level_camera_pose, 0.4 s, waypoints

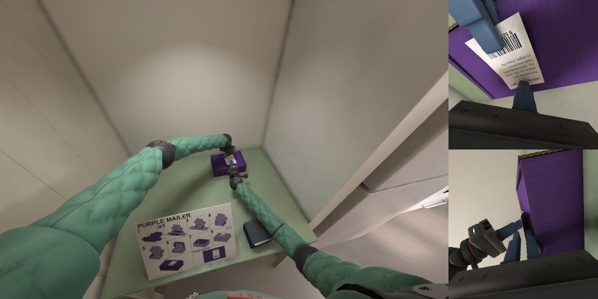R 52 816 763, -12 14 98, 3 99 -14, 12. L 34 818 857, 13 94 31, -93 0 38, 0. Base. Head -5 41. Camera 913, 0 67 75, 100 0 0
R513704441488514598503599486012 L509705464513594531407500538000 B500500500 E500500

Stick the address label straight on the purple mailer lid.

R516701430488514598503599487012 L509705464513594532408500538000 E504498
